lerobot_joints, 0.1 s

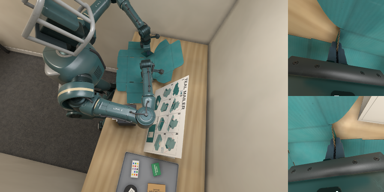R joints 89 29 -92 110 78 -79 86, 437 -45 840, 19 11 -97, -5 -99 -13, 2. L joints 113 42 -122 108 90 -65 56, 477 190 841, 19 1 -98, -14 -99 -4, 2. Torso joints 288. Base. Camera 269 -506 1655, 12 39 -92, 98 -19 4
{"right_j1.pos": 88.8, "right_j2.pos": 29.0, "right_j3.pos": -92.4, "right_j4.pos": 110.0, "right_j5.pos": 78.0, "right_j6.pos": -79.4, "right_j7.pos": 85.6, "right_grip.pos": 2, "left_j1.pos": 112.6, "left_j2.pos": 41.6, "left_j3.pos": -122.2, "left_j4.pos": 108.4, "left_j5.pos": 90.3, "left_j6.pos": -64.8, "left_j7.pos": 56.3, "left_grip.pos": 2, "t1.pos": 288.0, "forward.pos": 0.0, "left.pos": 0.0, "turn_left.pos": 0.0}

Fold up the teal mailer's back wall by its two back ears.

{"right_j1.pos": 91.4, "right_j2.pos": 19.2, "right_j3.pos": -94.8, "right_j4.pos": 102.7, "right_j5.pos": 80.1, "right_j6.pos": -89.5, "right_j7.pos": 96.4, "right_grip.pos": 0, "left_j1.pos": 110.6, "left_j2.pos": 48.3, "left_j3.pos": -120.6, "left_j4.pos": 106.7, "left_j5.pos": 97.5, "left_j6.pos": -59.0, "left_j7.pos": 38.4, "left_grip.pos": 0, "t1.pos": 287.5, "forward.pos": -0.1, "left.pos": 0.0, "turn_left.pos": 0.0}
